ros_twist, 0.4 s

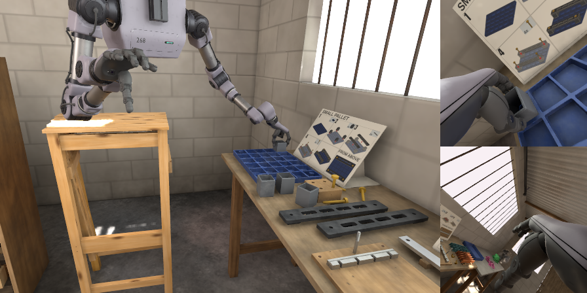R 484 -289 425, 83 -6 -56, 56 16 81, 96, tips 15 -12 123, 26 105 124, 5 106 125, -16 106 122, -40 102 103. L 276 649 60, -7 5 -100, -51 -86 0, 54, tips 15 -12 124, 24 -81 125, 5 -81 125, -12 -42 56, -28 -39 51. Base. Camera 1027 -560 482, -68 67 -31, 69 72 3

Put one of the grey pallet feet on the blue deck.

right_twist: {linear: {x: 0.000, y: 0.000, z: 0.000}, angular: {x: 0.00, y: 0.00, z: 0.00}}
right_gripper: {position: 0.096}
right_thumb: {thumb_x: 0.000, thumb_y: 0.000, thumb_z: 0.000}
right_index: {index_x: 0.000, index_y: 0.000, index_z: 0.000}
right_middle: {middle_x: 0.000, middle_y: 0.000, middle_z: 0.000}
right_ring: {ring_x: 0.000, ring_y: 0.000, ring_z: 0.000}
right_little: {little_x: 0.000, little_y: 0.000, little_z: 0.000}
left_twist: {linear: {x: 0.003, y: -0.004, z: 0.035}, angular: {x: 0.00, y: 0.00, z: -0.04}}
left_gripper: {position: 0.074}
left_thumb: {thumb_x: 0.000, thumb_y: 0.031, thumb_z: -0.001}
left_index: {index_x: 0.003, index_y: -0.030, index_z: 0.000}
left_middle: {middle_x: 0.000, middle_y: -0.030, middle_z: 0.000}
left_ring: {ring_x: -0.001, ring_y: 0.003, ring_z: 0.014}
left_little: {little_x: -0.001, little_y: 0.003, little_z: 0.010}
cmd_vel: {linear: {x: 0.000, y: 0.000}, angular: {z: 0.000}}
